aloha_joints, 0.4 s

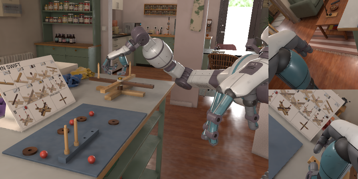R joints 11 73 61 114 61 -94 32, 544 -704 1029, 6 -6 -100, 85 -53 8, 13, tips 24 34 133, 26 82 135, 9 55 93. L joints 145 54 -75 132 82 -98 77, 585 138 1089, 0 0 -100, -100 0 0, 119, tips 21 14 152, 30 -130 154, 6 -130 154. Torso joints 274. Base. Camera 1025 494 1331, -43 -86 -28, -90 44 3
[2.527, 0.939, -1.301, 2.310, 1.432, -1.702, 1.336, 1.00, 0.021, 0.014, 0.152, 0.030, -0.130, 0.154, 0.006, -0.130, 0.154, 0.184, 1.275, 1.070, 1.981, 1.064, -1.637, 0.562, 0.11, 0.024, 0.034, 0.133, 0.026, 0.082, 0.135, 0.009, 0.055, 0.093, 0.274, 0.000, 0.000, 0.000]

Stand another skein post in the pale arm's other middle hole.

[2.527, 0.940, -1.301, 2.310, 1.432, -1.701, 1.336, 1.00, 0.021, 0.014, 0.152, 0.030, -0.130, 0.154, 0.006, -0.130, 0.154, 0.181, 1.442, 0.910, 2.028, 1.113, -1.528, 0.790, 0.11, 0.024, 0.034, 0.133, 0.025, 0.082, 0.135, 0.009, 0.054, 0.092, 0.274, 0.000, 0.000, 0.000]
